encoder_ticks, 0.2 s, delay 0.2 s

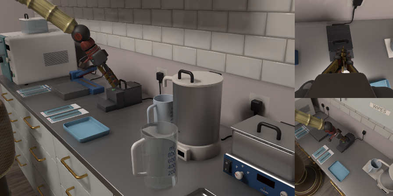R joints 79 11 33 85 15 23 -42, 198 -695 122, 19 -45 -87, -77 -62 15, 0. Torso joints 191. Camera -1098 -1046 519, 93 14 -34, 14 -99 -4
2943,2177,2422,3011,2215,2307,1574,0,191

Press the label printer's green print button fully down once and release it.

2942,2184,2432,3011,2224,2290,1564,0,191
